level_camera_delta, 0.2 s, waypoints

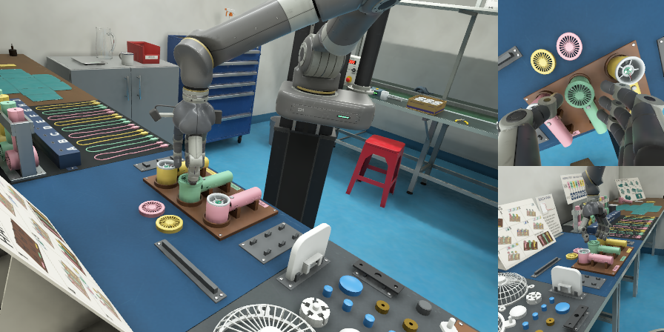R -97 400 816, 0 100 0, -25 0 97, 65, tips 0 -44 176, 30 42 177, 0 43 178, -30 43 178. Base. Camera 502, 5 42 91, 99 -12 0

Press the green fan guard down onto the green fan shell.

R500499500500499501501t500500500i500500500m500501500r500500500 B500500500
